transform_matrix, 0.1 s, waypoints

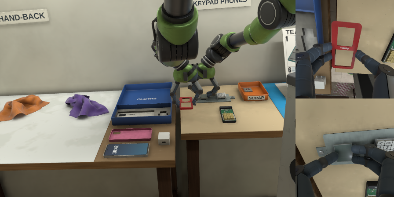R 640 -184 14, 2 3 -100, -50 -86 -3, 23, tips 0 -20 130, 12 20 131, -12 20 131. L 535 -33 66, 0 0 -100, -50 -87 0, 43, tips 0 29 145, 12 -31 146, -12 -31 146. Base. Camera -411 524 573, 84 -35 -40, -42 -90 -9
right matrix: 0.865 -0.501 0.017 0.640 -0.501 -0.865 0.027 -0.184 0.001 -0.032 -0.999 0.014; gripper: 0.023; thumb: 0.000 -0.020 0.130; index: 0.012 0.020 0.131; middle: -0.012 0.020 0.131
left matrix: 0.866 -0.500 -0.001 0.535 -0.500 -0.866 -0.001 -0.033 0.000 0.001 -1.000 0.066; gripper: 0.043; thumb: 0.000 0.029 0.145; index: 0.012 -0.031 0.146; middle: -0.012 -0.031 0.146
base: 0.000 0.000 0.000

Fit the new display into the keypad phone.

right matrix: 0.865 -0.501 0.016 0.640 -0.501 -0.865 0.027 -0.184 0.000 -0.031 -1.000 0.013; gripper: 0.008; thumb: 0.000 -0.015 0.127; index: 0.012 0.017 0.130; middle: -0.012 0.016 0.130
left matrix: 0.862 -0.507 0.003 0.536 -0.507 -0.862 -0.003 -0.034 0.004 0.001 -1.000 0.066; gripper: 0.028; thumb: 0.000 -0.006 0.131; index: 0.012 0.001 0.134; middle: -0.012 0.001 0.134
